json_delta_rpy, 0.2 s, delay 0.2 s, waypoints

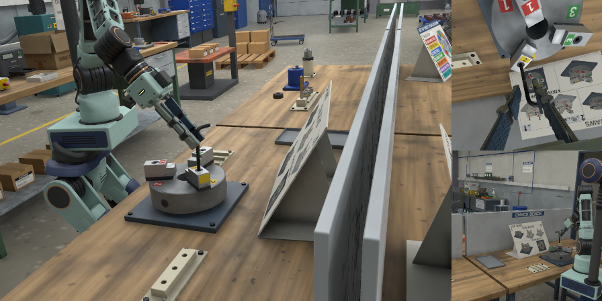R 458 -424 207, 61 -8 -79, 9 100 -3, 28. Base. Camera 702 -1385 540, -16 92 -35, 99 14 -7

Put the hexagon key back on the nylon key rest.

{"arm": {"position": {"x": -3.5, "y": -0.1, "z": 1.0}, "rotation": {"roll": -1.4, "pitch": 0.2, "yaw": 0.0}, "grip": 0.00}, "base": {"forward": -0.8, "left": -0.4, "turn_left": 0.0}}
